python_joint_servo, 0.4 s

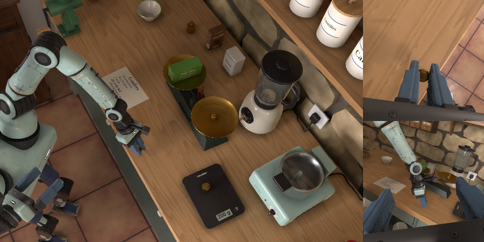R joints -3 -23 -20 132 65 74 38, 256 -125 361, 34 94 -7, 87 -29 40, 94. L joints -24 20 -27 119 0 14 154, 437 170 62, 41 -15 -90, -35 -94 0, 17. Torso joints 334. Camera 661 -454 1470, -6 49 -87, 97 25 7
right.servo_j([-0.056, -0.396, -0.344, 2.308, 1.133, 1.297, 0.666])
right.gripper.move(0.094)
left.servo_j([-0.415, 0.357, -0.474, 2.070, 0.008, 0.246, 2.689])
left.gripper.move(0.017)
torso.move(0.334)

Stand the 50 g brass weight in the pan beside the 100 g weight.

left.servo_j([-0.487, 0.331, -0.540, 2.044, -0.017, 0.303, 2.745])
left.gripper.move(0.000)
